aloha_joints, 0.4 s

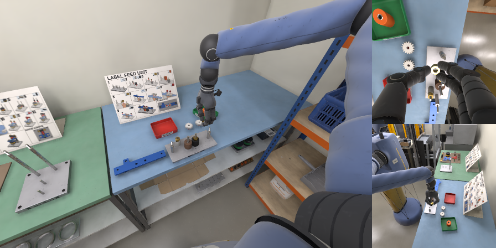R joints 118 50 -122 120 -72 11 -31, 655 -304 142, -1 1 -100, -99 -14 1, 13, tips 0 -18 177, 15 17 178, -15 18 178. Torso joints 704. Base. Camera 134 -33 674, 68 -22 -70, -32 -95 0
[2.053, 0.868, -2.130, 2.089, -1.265, 0.189, -0.545, 0.09, 0.000, -0.018, 0.177, 0.015, 0.017, 0.178, -0.015, 0.018, 0.178, 0.704, 0.000, 0.000, 0.000]

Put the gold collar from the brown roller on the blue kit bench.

[2.027, 0.942, -2.199, 1.968, -1.241, 0.141, -0.741, 0.00, 0.000, -0.013, 0.175, 0.015, 0.014, 0.177, -0.015, 0.014, 0.176, 0.704, 0.000, 0.000, 0.000]
